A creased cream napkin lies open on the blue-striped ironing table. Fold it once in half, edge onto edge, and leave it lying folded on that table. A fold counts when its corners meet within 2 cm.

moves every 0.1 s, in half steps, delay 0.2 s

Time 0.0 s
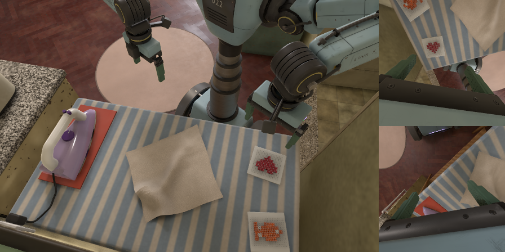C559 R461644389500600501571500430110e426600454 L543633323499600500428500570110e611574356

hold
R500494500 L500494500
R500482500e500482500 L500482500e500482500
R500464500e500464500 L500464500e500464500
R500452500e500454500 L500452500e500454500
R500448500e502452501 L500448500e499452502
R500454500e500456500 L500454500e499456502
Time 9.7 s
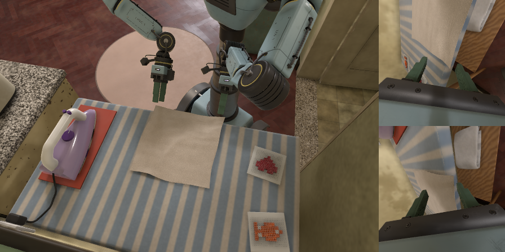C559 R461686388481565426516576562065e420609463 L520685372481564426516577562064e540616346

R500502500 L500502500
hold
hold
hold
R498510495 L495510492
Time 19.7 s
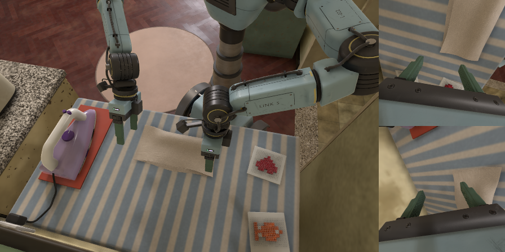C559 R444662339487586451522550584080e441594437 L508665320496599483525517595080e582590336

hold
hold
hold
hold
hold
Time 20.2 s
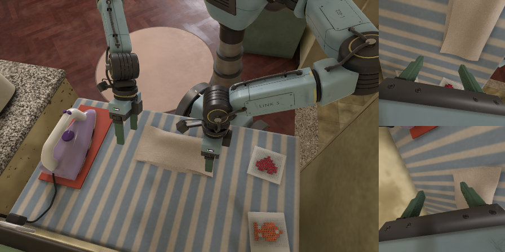C559 R444662339487586451522550584080e441594437 L508665320496599483525517595080e582590336

done
